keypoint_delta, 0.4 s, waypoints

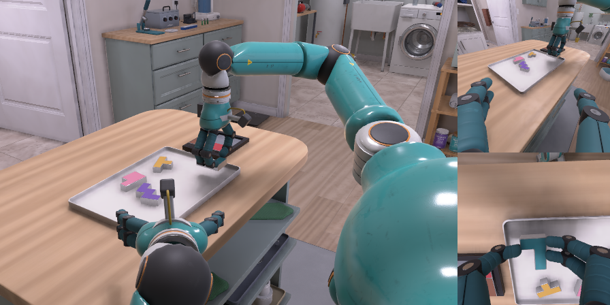R -21 418 832, 1 100 0, -50 0 -86, 33, tips 0 -26 129, 12 24 130, -12 24 130. L -84 365 526, -15 34 93, 99 2 15, 126, tips 0 75 145, 12 -74 147, -12 -74 147. Base. Camera 461, 1 43 90, 100 -1 0

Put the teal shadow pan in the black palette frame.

R512494592494500487508500514t500505499i500497499m500497499 L500500500 B500500500
